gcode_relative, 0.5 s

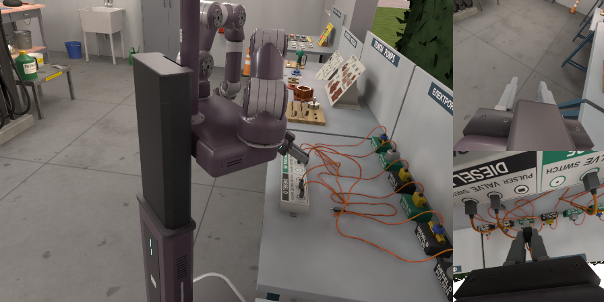R 379 -83 996, 62 -60 -51, 69 72 0, 17. L 350 466 1047, 26 78 -57, 95 -31 1, 44. Base. Camera -487 -810 1605, 50 72 -48, 83 -55 6

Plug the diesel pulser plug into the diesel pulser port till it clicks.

T1 G91 G1 X-3.1 Y6.5 Z-43.1 A-2.8 B-2.5 C0.5 S0.0
T2 G91 G1 X0.0 Y-0.4 Z0.2
